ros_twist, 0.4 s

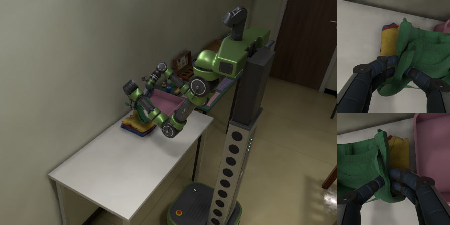R 595 -52 203, 20 15 -97, -3 -99 -16, 3, tips 0 -19 144, 12 0 145, -12 0 145. L 597 95 205, 20 -14 -97, 5 -99 15, 2, tips 0 19 144, 12 -1 146, -12 -1 146. Base. Camera -409 1514 1328, 39 -74 -55, -86 -51 8

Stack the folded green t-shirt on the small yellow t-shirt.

right_twist: {linear: {x: -0.007, y: 0.000, z: -0.053}, angular: {x: 0.00, y: 0.06, z: 0.01}}
right_gripper: {position: 0.000}
right_thumb: {thumb_x: 0.000, thumb_y: 0.000, thumb_z: 0.000}
right_index: {index_x: 0.000, index_y: 0.000, index_z: 0.000}
right_middle: {middle_x: 0.000, middle_y: 0.000, middle_z: 0.000}
left_twist: {linear: {x: -0.008, y: -0.002, z: -0.055}, angular: {x: -0.01, y: 0.06, z: 0.00}}
left_gripper: {position: 0.000}
left_thumb: {thumb_x: 0.000, thumb_y: 0.000, thumb_z: 0.000}
left_index: {index_x: 0.000, index_y: 0.000, index_z: 0.000}
left_middle: {middle_x: 0.000, middle_y: 0.000, middle_z: 0.000}
cmd_vel: {linear: {x: 0.000, y: 0.000}, angular: {z: 0.000}}
